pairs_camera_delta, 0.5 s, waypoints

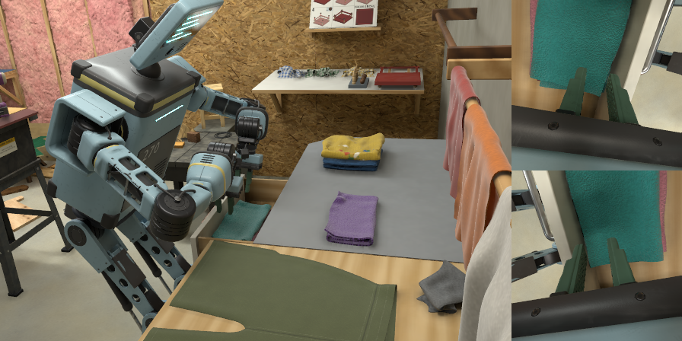R -96 121 1537, 2 80 59, 96 15 -23, 26. L -46 59 1682, -10 98 20, -96 -15 23, 26. Base. Camera 1512, -7 -92 -38

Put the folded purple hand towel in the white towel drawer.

R: position x=+12 y=-29 z=-22 rotation rx=-0.7 ry=+0.9 rz=-2.1 grip=+4 | L: position x=+12 y=-28 z=-23 rotation rx=-1.0 ry=+0.7 rz=-2.2 grip=+3
